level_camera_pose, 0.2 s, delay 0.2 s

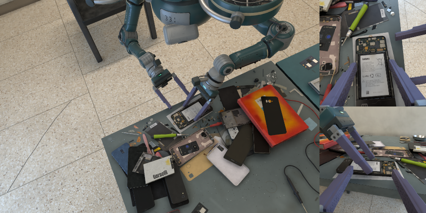R -30 875 540, 56 16 -81, -83 6 -56, 80. L 17 883 489, -52 80 -30, -51 0 86, 66. Camera 1665, -10 86 50, 99 12 0
R493719385556516419417506444080 L504721372448580470449500586066

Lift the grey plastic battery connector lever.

R488719383552531420415511449029 L505725373450582471450500586066
